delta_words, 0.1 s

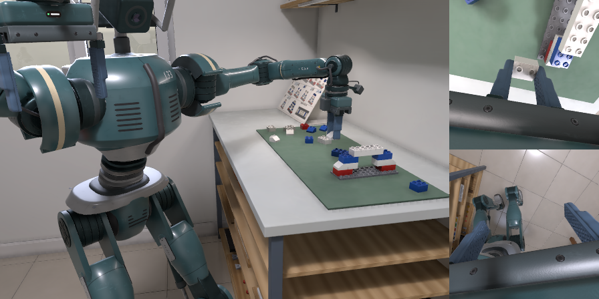R -235 72 495, 0 100 0, -70 0 -72, 110. L 332 303 1058, -1 100 1, 16 1 -99, 31. Base. Camera 1266, -1 31 95, 100 4 0

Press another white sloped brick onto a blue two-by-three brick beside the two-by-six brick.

R right 0 L right 2 down 3 near 5 ccw 1 close 30 B500500500
